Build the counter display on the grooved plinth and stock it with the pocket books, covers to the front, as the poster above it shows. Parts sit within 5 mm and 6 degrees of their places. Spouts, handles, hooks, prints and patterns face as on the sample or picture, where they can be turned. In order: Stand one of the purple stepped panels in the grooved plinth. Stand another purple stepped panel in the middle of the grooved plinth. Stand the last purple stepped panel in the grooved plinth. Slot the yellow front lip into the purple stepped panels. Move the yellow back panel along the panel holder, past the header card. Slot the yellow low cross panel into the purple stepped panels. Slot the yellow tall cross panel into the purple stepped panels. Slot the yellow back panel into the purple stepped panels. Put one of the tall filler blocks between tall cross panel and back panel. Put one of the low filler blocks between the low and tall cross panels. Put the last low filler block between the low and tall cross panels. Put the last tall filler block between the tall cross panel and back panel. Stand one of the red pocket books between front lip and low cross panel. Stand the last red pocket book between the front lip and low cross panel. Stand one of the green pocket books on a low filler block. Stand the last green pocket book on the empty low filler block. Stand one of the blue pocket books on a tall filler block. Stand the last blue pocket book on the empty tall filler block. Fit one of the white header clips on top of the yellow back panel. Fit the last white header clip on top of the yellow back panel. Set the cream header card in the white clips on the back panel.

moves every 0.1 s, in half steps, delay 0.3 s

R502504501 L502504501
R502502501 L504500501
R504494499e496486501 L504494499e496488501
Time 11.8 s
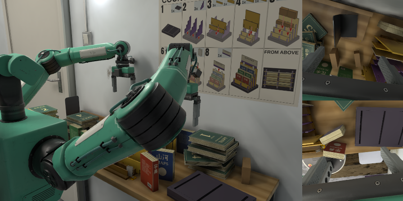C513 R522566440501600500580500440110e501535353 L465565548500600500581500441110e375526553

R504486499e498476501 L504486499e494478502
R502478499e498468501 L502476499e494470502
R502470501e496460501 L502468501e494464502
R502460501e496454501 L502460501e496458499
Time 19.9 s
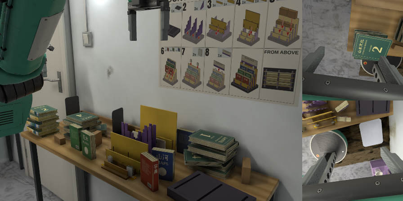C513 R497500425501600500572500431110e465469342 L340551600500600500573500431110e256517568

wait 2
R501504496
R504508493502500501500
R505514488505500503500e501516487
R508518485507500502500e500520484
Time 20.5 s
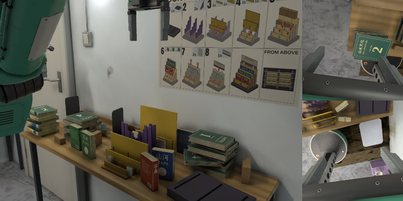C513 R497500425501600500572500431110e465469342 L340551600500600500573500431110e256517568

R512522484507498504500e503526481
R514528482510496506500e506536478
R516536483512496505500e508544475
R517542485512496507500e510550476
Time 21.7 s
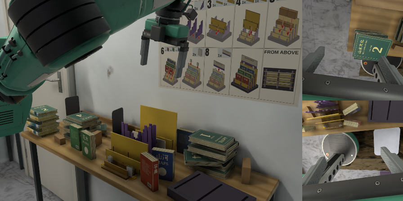C513 R506524421485596523579526444110e473501330 L340550600500600500573500431110e256516568

R489562565516472504500e549566536
R481558574515470502500e549560545
R473552582512466499500e550554555
R467548586512464497500e553544564 L498502499e502496499
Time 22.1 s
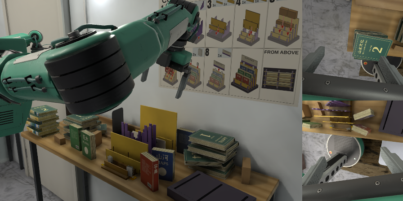C513 R506537430476592530585535461110e480514334 L340550600500600500573500431110e256517568

R462540589511462495500e552530569
R456534589509460494500e552516575
R453528585508460492500e547508582
R452524582505462488500e544498583
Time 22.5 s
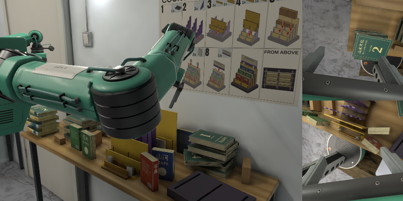C513 R501548449468589531592537488110e491526346 L340550600500600500573500431110e256516568

R450522574505462486500e539480581
R450518568502462485500e532472578 Le501496498
R452516559500464484500e528466579 Le499490498
R458516551499466482500e520458573 Le500492500
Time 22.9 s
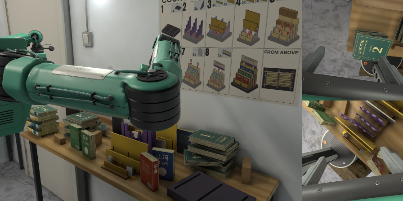C513 R491555468465590525593531519110e501528364 L340550600500600500573500431110e256517568

R464514541499466482500e515456571
R468512536497468482500e511452563
R474512528497472480500e505446557
R479510522497474480500e500444554
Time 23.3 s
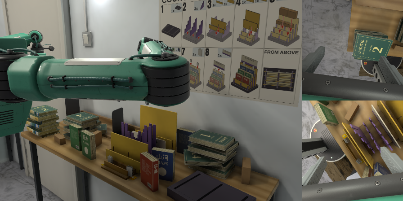C513 R480558482472595516587519545110e508520381 L340551600500600500573500431110e256516568

R484508517495478483500e498450546
R489506511496480485500e495454541
R494506508496482485500e494456531
R497506505496486486500e493460527
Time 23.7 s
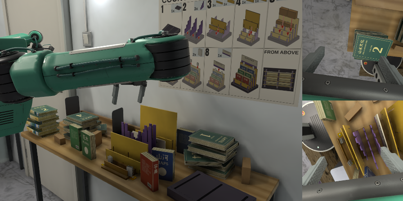C513 R475561489484598507577508563110e509509395 L340551600500600500573500431110e256516568

R499504502497490488500e492466523
R501502502497492490500
R500502500498494494500e494480510
R500502500499496496500
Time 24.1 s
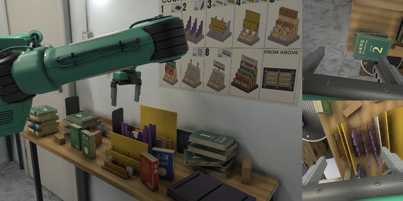C513 R473562491495600502568502573110e508499402 L340551600500600500573500431110e256516568

R499502498
R499502498
hold
hold
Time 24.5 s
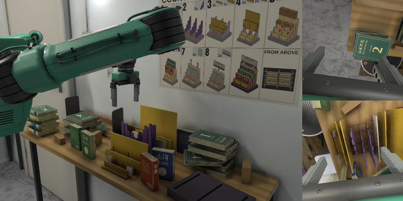C513 R474562492500600500565500576110e507495405 L340551600500600500573500431110e256516568

hold
hold
R499502496
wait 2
R499530498500500500460
R499560496500500500460
R497570497500500500460
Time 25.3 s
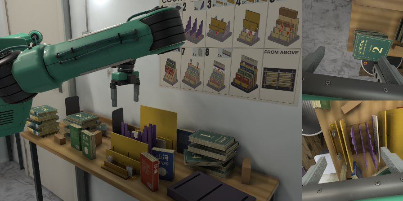C513 R474562492500600500565500576110e507495405 L340551600500600500573500431110e256516568

R497564497500500500460e505520511
R497540497500500500460
R498512499500500500473
hold
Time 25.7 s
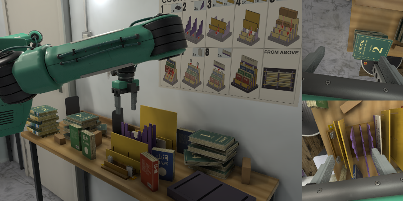C513 R474572492500600500565500576068e508500407 L340551600500600500573500431110e256516568

hold
R500518500501498498500
R500534500
R500542500501498498500
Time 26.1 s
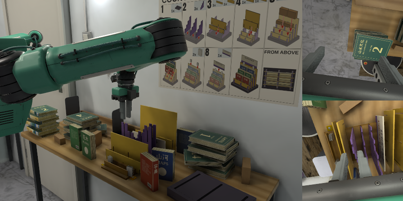C513 R473577492500600500565500576020e508501408 L340551600500600500573500431110e256516568

R499544498
R499544498
R499540498
R499526498e501504504
